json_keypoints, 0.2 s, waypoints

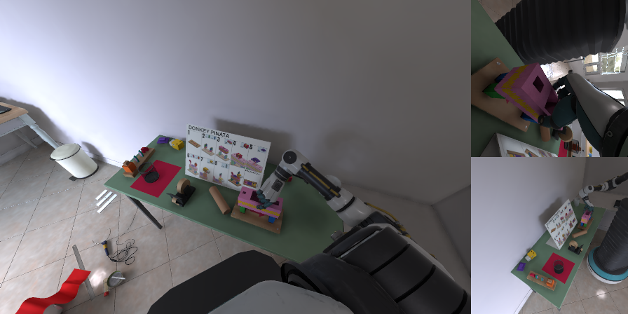R 328 -283 147, 35 34 -87, -71 71 -1, 39, tips 15 11 125, 15 85 125, 6 45 62, -10 43 56, -22 42 51. Base. Head -25 46. Camera 64 -39 769, 63 -29 -72, -42 -91 0
{"arm": {"points": [285.9, -324.4, 251.9, 349.3, -304.1, 147.7, 307.3, -262.1, 147.3], "thumb": [15.0, 10.6, 124.5], "index": [15.0, 85.0, 125.5], "middle": [6.1, 44.9, 62.4], "ring": [-10.2, 42.8, 55.5], "little": [-22.1, 42.2, 50.5]}, "base": [0.0, 0.0, 0.000], "head": [-0.435, 0.803]}

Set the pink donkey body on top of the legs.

{"arm": {"points": [285.8, -324.4, 251.9, 356.0, -311.0, 147.8, 300.4, -255.4, 147.2], "thumb": [15.0, -4.9, 124.5], "index": [15.0, 99.0, 125.5], "middle": [6.1, 43.9, 67.4], "ring": [-10.2, 41.8, 59.5], "little": [-22.1, 40.7, 53.6]}, "base": [-0.1, 0.0, 0.000]}
